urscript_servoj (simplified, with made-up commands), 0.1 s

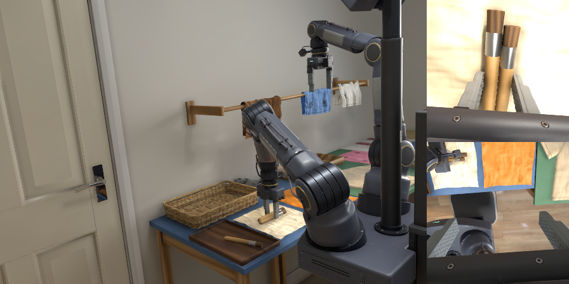R joints -73 19 -88 64 -1 110 -14, 378 -289 513, 0 0 -100, 0 -100 0, 110. L joints -25 68 6 80 -33 47 -38, 482 -65 20, 0 0 -100, -100 3 0, 38. Torso joints 523. Base. Camera -471 996 631, 75 -63 -20, -65 -76 -9
right: servoj([-1.2731, 0.3235, -1.5351, 1.1215, -0.0161, 1.9198, -0.2522])
right: rq_move(0)
left: servoj([-0.4389, 1.1917, 0.1049, 1.3934, -0.5740, 0.8131, -0.6647])
left: rq_move(168)
set_torso([0.523])
set_base([0.000, 0.000, 0.0000])

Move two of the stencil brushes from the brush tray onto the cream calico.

left: servoj([-0.4396, 1.1939, 0.1047, 1.3923, -0.5738, 0.8138, -0.6640])
left: rq_move(133)
set_base([0.000, 0.000, 0.0001])
